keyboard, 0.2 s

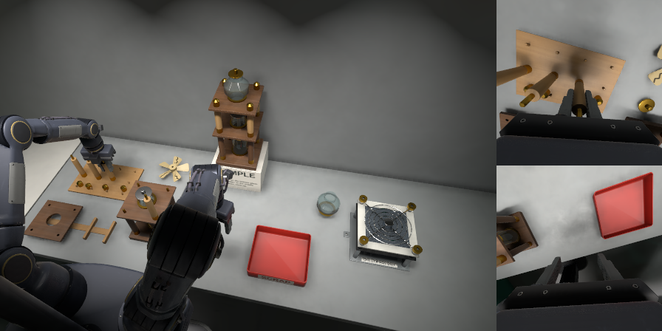R -113 836 477, 0 100 0, 91 0 -41, 70. L -597 996 834, 0 100 0, 100 0 -4, 21. Base. Camera 1887, -2 77 64, 100 2 0

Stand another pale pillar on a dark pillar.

L> d2 r37 s4 e1 x20
